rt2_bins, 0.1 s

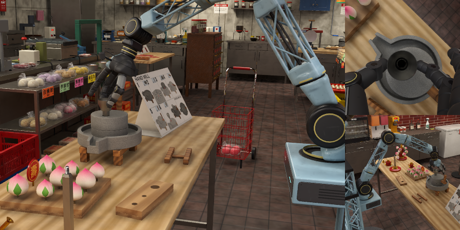R 826 -105 229, 36 26 -90, 61 -79 2, 53, tips 0 -40 176, 30 94 176, 0 36 178, -30 96 176. Camera 313 1403 539, 17 -96 -22, -98 -18 3

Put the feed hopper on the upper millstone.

0 128 128 126 128 128 128 191 128 128 128 128 128 128 128 128 128 128 128 128
